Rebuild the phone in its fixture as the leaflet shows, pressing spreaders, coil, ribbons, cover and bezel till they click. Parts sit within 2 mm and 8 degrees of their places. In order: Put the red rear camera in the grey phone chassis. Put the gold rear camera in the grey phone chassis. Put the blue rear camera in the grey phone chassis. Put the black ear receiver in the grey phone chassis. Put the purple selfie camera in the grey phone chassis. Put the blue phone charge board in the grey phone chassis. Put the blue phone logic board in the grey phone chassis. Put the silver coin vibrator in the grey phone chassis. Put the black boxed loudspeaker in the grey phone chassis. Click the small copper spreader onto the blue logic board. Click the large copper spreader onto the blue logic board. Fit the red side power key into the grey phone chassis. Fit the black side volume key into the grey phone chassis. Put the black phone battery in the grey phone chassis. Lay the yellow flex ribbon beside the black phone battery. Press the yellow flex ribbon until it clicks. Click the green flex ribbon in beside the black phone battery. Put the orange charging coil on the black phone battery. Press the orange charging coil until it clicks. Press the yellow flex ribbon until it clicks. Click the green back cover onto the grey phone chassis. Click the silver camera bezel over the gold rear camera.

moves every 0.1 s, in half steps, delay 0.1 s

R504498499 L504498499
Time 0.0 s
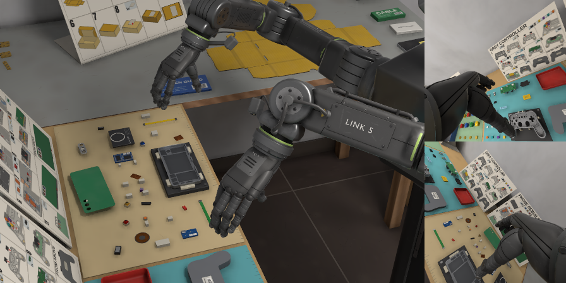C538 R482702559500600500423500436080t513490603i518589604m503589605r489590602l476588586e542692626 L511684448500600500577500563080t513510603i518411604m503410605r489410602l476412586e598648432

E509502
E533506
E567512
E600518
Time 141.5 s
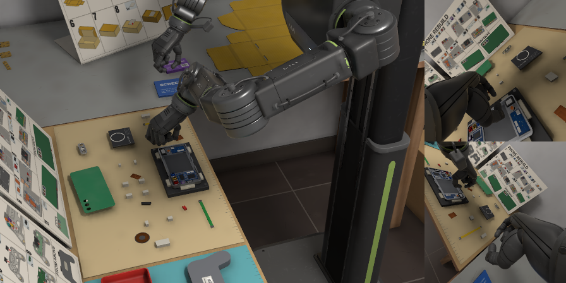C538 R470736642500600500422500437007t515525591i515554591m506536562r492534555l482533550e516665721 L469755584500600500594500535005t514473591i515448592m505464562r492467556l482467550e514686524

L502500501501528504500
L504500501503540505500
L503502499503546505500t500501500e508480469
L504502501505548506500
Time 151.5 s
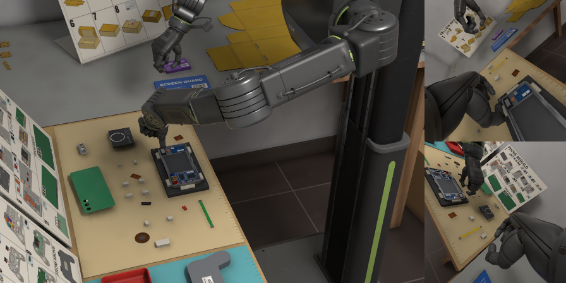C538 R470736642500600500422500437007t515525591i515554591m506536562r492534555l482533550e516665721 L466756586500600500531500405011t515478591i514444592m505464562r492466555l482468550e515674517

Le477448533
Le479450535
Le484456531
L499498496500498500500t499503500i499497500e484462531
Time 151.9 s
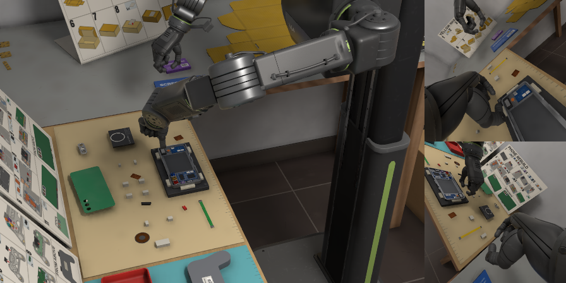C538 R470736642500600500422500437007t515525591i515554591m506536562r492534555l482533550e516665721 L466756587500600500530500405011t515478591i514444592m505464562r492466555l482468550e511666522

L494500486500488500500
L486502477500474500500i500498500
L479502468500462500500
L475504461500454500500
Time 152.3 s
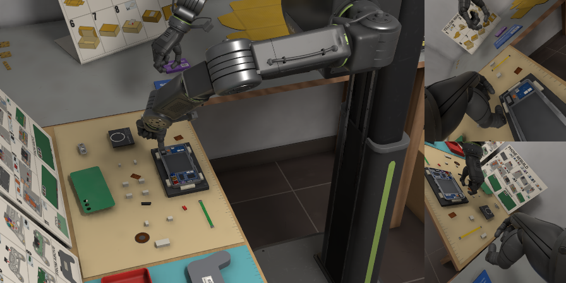C538 R470736642500600500422500437007t515525591i515554591m506536562r492534555l482533550e516666721 L464756584500600500541500409016t514481591i514441592m505464562r492466555l482468550e510661524

L471504458500452500500
L471504458499452502500
L475502465499460502500
L483500474499470502500
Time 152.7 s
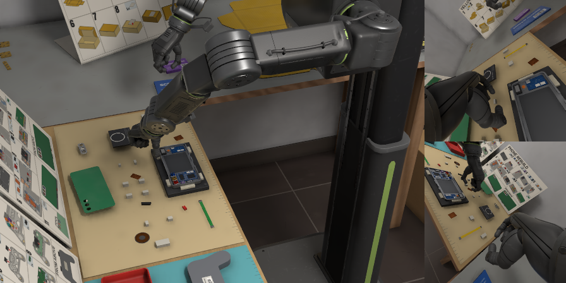C538 R470736642500600500422500437007t515525591i515554591m506536562r492534555l482533550e516666721 L459757577500600500564500423016t514481591i514441592m505464562r492466555l482468550e510658526

L488500479500476500500
L489500482500480500500e496494511
Re496496499 L490502480500478500500e500502500
L483502474499470502500e502504494
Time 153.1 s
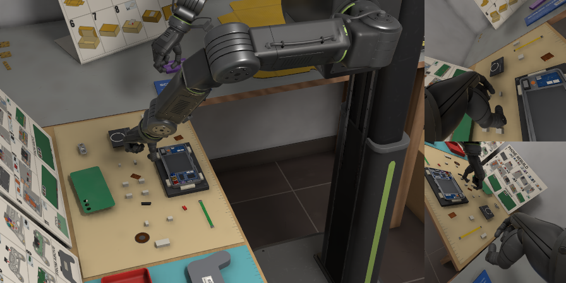C538 R470736642500600500422500437007t515525591i515554591m506536562r492534555l482533550e516666721 L456757574500600501573501432016t514481591i514441592m505464562r492466555l482468550e509656527

L477504466498460499500e502508492
L473506458498452499500
L473508458498452499500
L479518468500462500500e505530485
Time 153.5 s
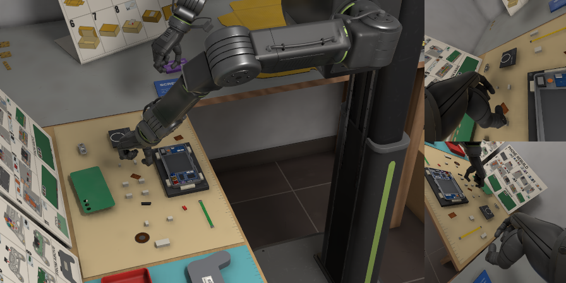C538 R470736642500600500422500437007t515525591i515554591m506536562r492534555l482533550e516665721 L452758568500600500587500451016t514481591i514441592m505464562r492466555l482468550e510658526

L488528479500474500500e504542487
L495526488500486500500e504540489
Le502526494
hold
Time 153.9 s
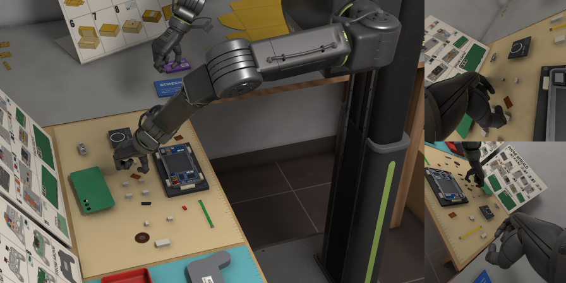C538 R470736642500600500422500437007t515525591i515554591m506536562r492534555l482533550e516665721 L450762565500600500592500462016t514481591i514441592m505464562r492466555l482468550e511663524

hold
hold
hold
L505508504
L508520509
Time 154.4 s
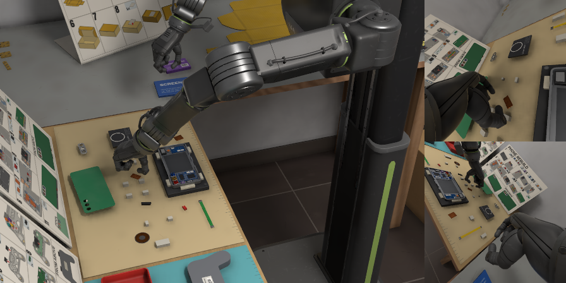C538 R470736642500600500422500437007t515525591i515554591m506536562r492534555l482533550e516665721 L450763565500600500592500462016t514481591i514441592m505464562r492466555l482468550e511664523

L510528514e503540499
L510530514499502502500e506546494
L508526507e506540494
L506520502e506534494
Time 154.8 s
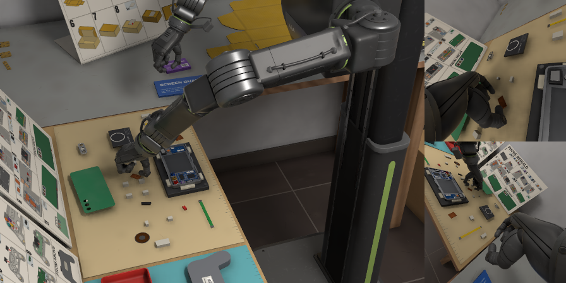C538 R470736642500600500422500437007t515525591i515554591m506536562r492534555l482533550e516665721 L451767568500600500592500461016t514481591i514441592m505464562r492466555l482468550e511670522

hold
hold
L503500499
hold
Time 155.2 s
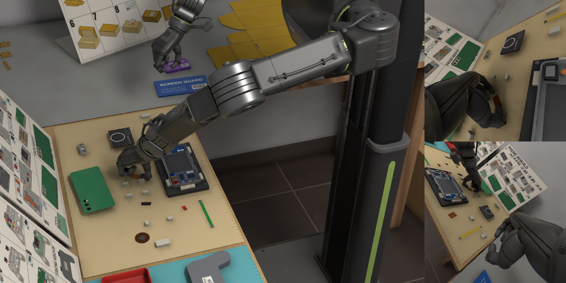C538 R470736642500600500422500437007t515525591i515554591m506536562r492534555l482533550e516665721 L451769568499600499592500461016t514481591i514441592m505464562r492466555l482468550e512673522

hold
Lt501495500i501505500
hold
Li500505500
Lt500498500i500505500
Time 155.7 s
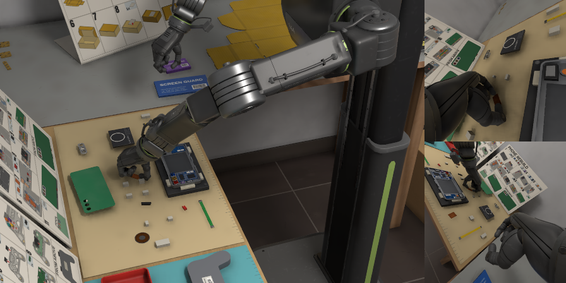C538 R470736642500600500422500437007t515525591i515554591m506536562r492534555l482533550e516665721 L451769568499600500592500461010t514477591i515445592m505464562r492466555l482468550e512673522

Lt500500499i500502499
Li501503498m500500498r500500498l501499498
L503496499t500497498i501504498m500500497
L504490501t500496499r500500497l501500498
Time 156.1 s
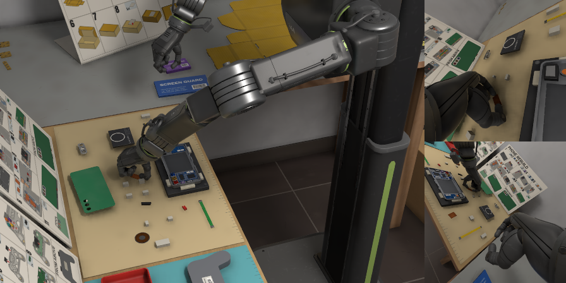C538 R470736642500600500422500437007t515525591i515554591m506536562r492534555l482533550e516665721 L451769568499600500592500461010t514478591i515446592m506463561r492466554l482467548e512673522

L504482501t500497499m500500497l500500498e502492494
L504478499r500500498e503492490
L503480499m500500498e502492492
Le501496496
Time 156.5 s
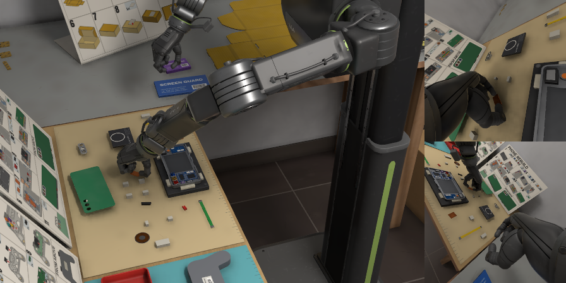C538 R470736642500600500422500437007t515525591i515554591m506536562r492534555l482533550e516665721 L451766568499600499592500461010t514478591i515446592m506463558r492466552l482467546e513671520

Lr499499499l500499499
hold
hold
hold
Le507516490
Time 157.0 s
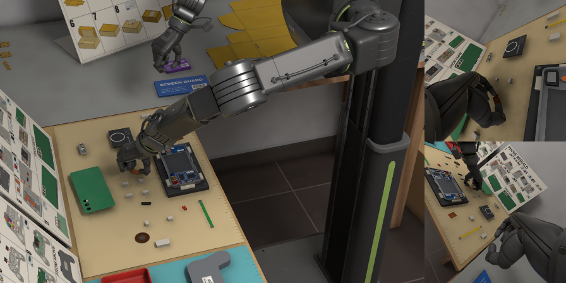C538 R470736642500600500422500437007t515525591i515554591m506536562r492534555l482533550e516665721 L451766568499600500592500461010t514478591i515446592m506463557r491466551l482466546e513671520

Le518540476
Le530562463
Le537574463
Le541584469
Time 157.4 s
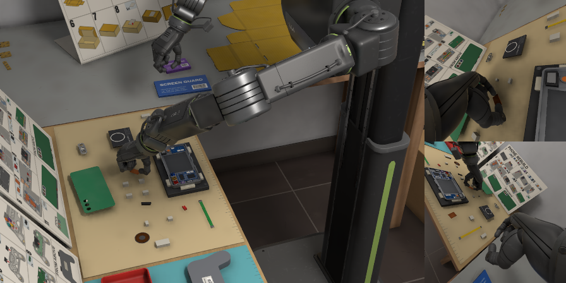C538 R470736642500600500422500437007t515525591i515554591m506536562r492534555l482533550e516665721 L451766568499600499592500461010t514478591i515446592m506463557r491466551l482466546e517679515

Le545586476
Le547588485
Le548590494
Le547590504
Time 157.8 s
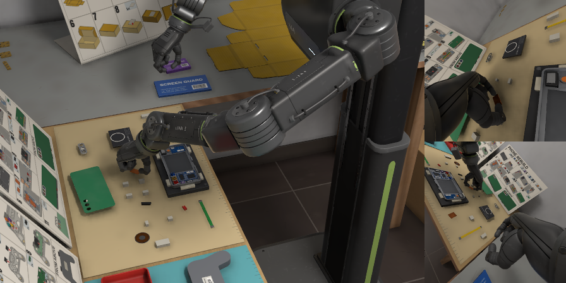C538 R470736642500600500422500437007t515525591i515554591m506536562r492534555l482533550e516665721 L451765568500600499592500461010t514478591i515446592m506463557r491466551l482466546e524693512

L504494495e544578507
L506482495e529546503
L512470495500504500500
L523464495500514500500
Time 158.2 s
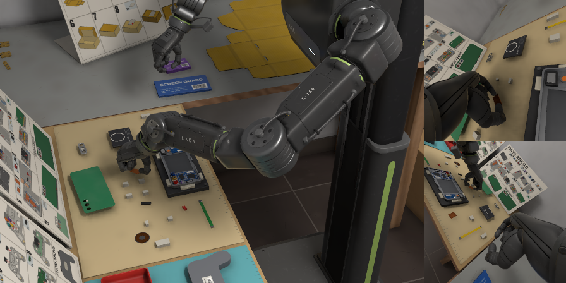C538 R470736642500600500422500437007t515525591i515554591m506536562r492534555l482533550e516665721 L452764568500600499592500461010t514478591i515446592m506463557r491466551l482466546e530702512

L536468492501526498500
L545478489501536498500
L552488487501542496500
L554494488501544496500
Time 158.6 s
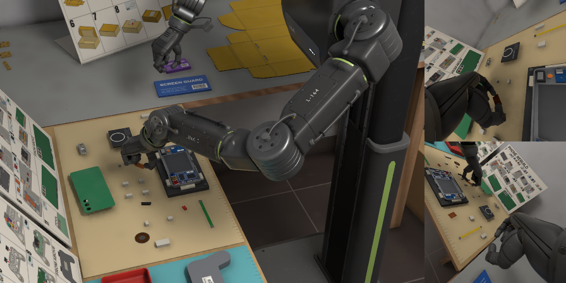C538 R470736642500600500422500437007t515525591i515554591m506536562r492534555l482533550e516665721 L457759567500600499585499448010t514478591i515446592m506463557r491466551l482466546e532699506

L555498490499546496500
L554500490499546496500
L555500490499546496500
L556500488499548496500
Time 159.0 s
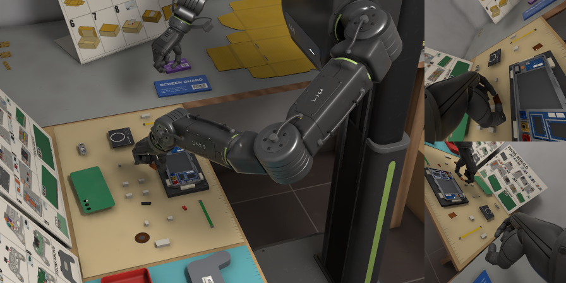C538 R470736642500600500422500437007t515525591i515554591m506536562r492534555l482533550e516665721 L466759565502600498569498428010t514478591i515446592m506463557r491466551l482466546e535696501

L557498486501548496500
L556498488501548496500
L552502487500544494500
L547506490499538496500
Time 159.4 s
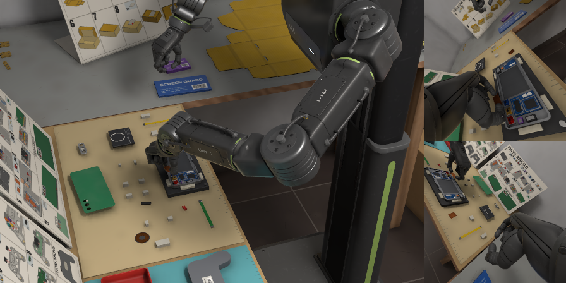C538 R470736642500600500422500437007t515525591i515554591m506536562r492534555l482533550e516665721 L474759563503600498548496412010t514478591i515446592m506463557r491466551l482466546e538695498

L538512493499530496500
L525516495
L513516498501510498500
L507514498
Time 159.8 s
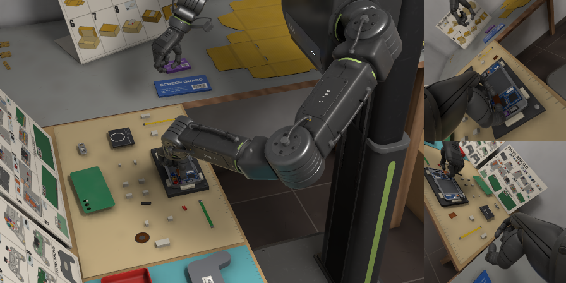C538 R470736642500600500422500437007t515525591i515554591m506536562r492534555l482533550e516665721 L480761562504600496533495406010t514478591i515446592m506463557r491466551l482466546e539695497

L504512499e497500503
hold
hold
hold
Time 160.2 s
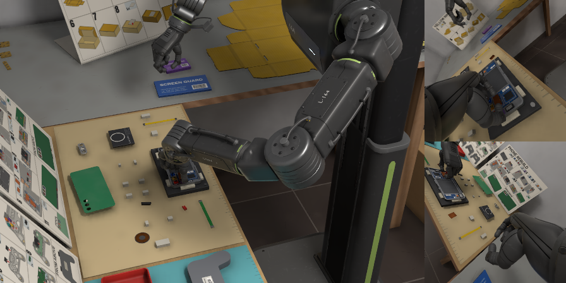C538 R470736642500600500422500437007t515525591i515554591m506536562r492534555l482533550e516665721 L480763562505600497532495405010t514478591i515446592m506463557r491466551l482466546e539695497

hold
L502502501
L504504501500498500500
L504504501
hold
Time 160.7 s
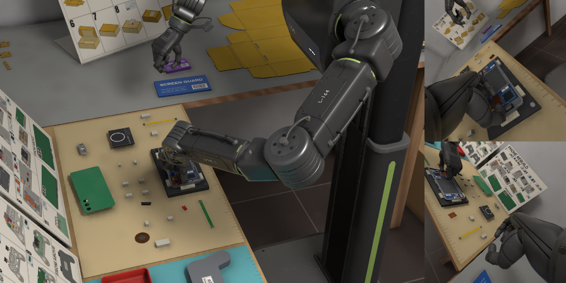C538 R470736642500600500422500437007t515525591i515554591m506536562r492534555l482533550e516665721 L480764562505600497532495406010t514478591i515446592m506463557r491466551l482466546e539696498

hold
hold
Lt500498499i500502499
Lt500501500i500501500
Li500499500
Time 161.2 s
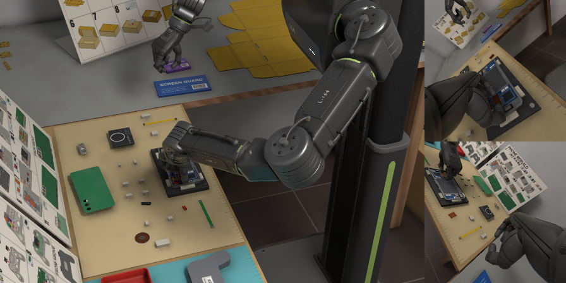C538 R470736642500600500422500437007t515525591i515554591m506536562r492534555l482533550e516665721 L480764562505600497533495406010t514478591i515446592m506463557r491466551l482466546e539696498

Lt500502500i500498500
Li500496500m500500501r500500501l500500501
Lt500501500m500500503r500500502l500501502
L501494498499500502500t500499500m500500504r500501503
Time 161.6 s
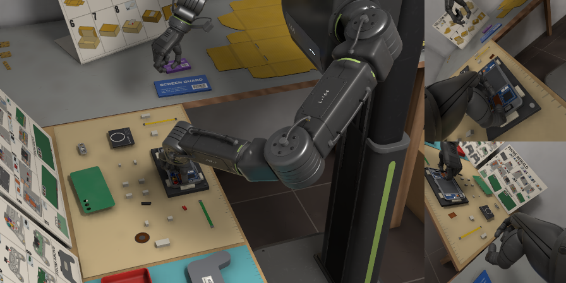C538 R470736642500600500422500437007t515525591i515554591m506536562r492534555l482533550e516665721 L480764562505600497533495406013t514480591i515443592m506464558r491466551l482466546e539696498

L501484498l501501502
L497476497503500505500m500500502r500500502l501501502
L491474495506500508500r500500502l500500501
L490478493507500511500l500500501
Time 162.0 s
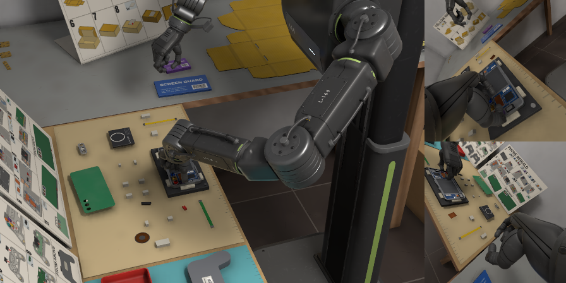C538 R470736642500600500422500437007t515525591i515554591m506536562r492534555l482533550e516665721 L480762562503600497533496406013t514479591i515442592m506464561r491466554l482467549e539695497

L494486494m500500501l500500501
hold
hold
hold
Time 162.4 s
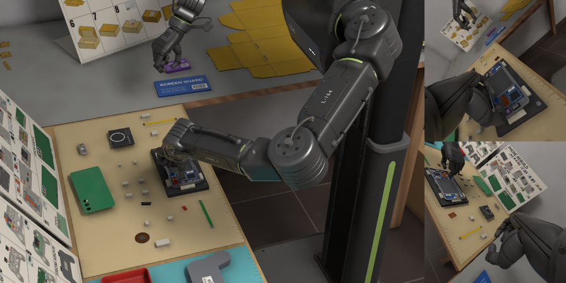C538 R470736642500600500422500437007t515525591i515554591m506536562r492534555l482533550e516665721 L478759561499600500533500406013t514478591i515442592m506464562r491466555l482467550e540694496

L502498501
hold
L504502501t500495500i500505500
L508508502
L510514501i500505500
L512516502i500505500
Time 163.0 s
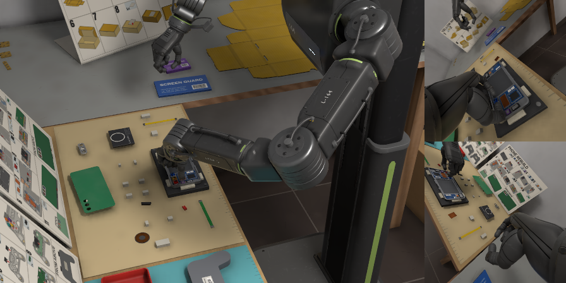C538 R470736642500600500422500437007t515525591i515554591m506536562r492534555l482533550e516665721 L479760561499600500533500406006t514474591i515447592m506464562r491466555l482467550e541695496

L512516502i501505500
L508516500t500499500i501505500
L506516502t500498500i501506500
L502514501t500497500i500505500
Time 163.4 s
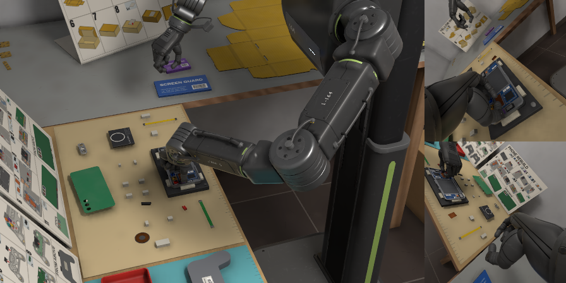C538 R470736642500600500422500437007t515525591i515554591m506536562r492534555l482533550e516665721 L480763562500600500533500406001t515473591i516453592m506464562r491466555l482467550e541696496

L502512501t500496499i500505499
Lt500496499
Lt500496500
Lt500496500
